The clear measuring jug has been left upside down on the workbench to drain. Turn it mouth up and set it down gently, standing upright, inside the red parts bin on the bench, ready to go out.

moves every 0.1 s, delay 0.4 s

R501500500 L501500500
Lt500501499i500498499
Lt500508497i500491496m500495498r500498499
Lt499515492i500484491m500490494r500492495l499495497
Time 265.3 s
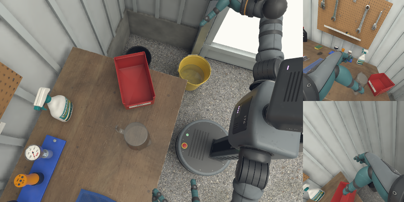C573 R541640373415550483476494597096t515488623i521606624m504606625r487607622l472604602e618661398 L520661233472548583596516523096t515512623i521394624m504394625r487393622l472396602e574706184

Lt501520487i500478485m500481487r500485490l499489492
Lt501517487m500481486r500483488l498482484
Lt499510491i500490490m500487490l499487487
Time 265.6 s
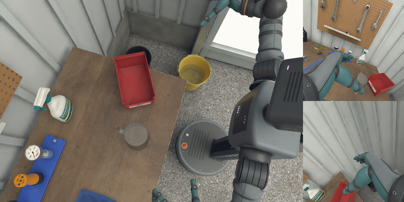C573 R541640373415550483476494597096t515488623i521606624m504606625r487607622l472604602e618661398 L520661233472548583596516523096t515512623i521394624m504394625r487393622l472396602e574706184

Lt499506494i500495494m500493494r500492494
Lr500494495l499496495
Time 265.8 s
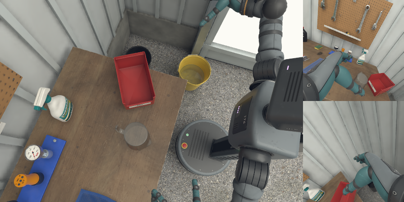C573 R541640373415550483476494597096t515488623i521606624m504606625r487607622l472604602e618661398 L520661233472549583596516523096t515519620i521389622m504389623r487391620l472395602e574706184

Lm500499499l499497496
Rt500499499i500502499
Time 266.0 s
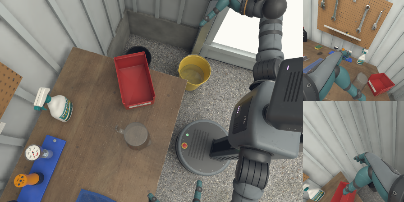C573 R541640373415550483476494597096t515488623i521606624m504606625r487607622l472604602e618661398 L520661233472549583596516523096t515528614i521377615m504380616r487382615l471388597e574706184

Rt500492497i500509496m500505498r500503499 Ll499497496
Rt498485492i500516491m500513492r500510495l499505497
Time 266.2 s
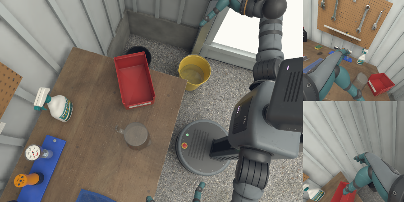C573 R541640373415550483476494597096t515488623i521606624m504606625r487607622l472604602e618661398 L520661233472549583596516523096t515536608i521372609m504371610r487374609l470379589e574706184

Rt499480487i500522485m500518487r500516490l499511492
Rt500483487i500515488m500518486r500516488l498518484
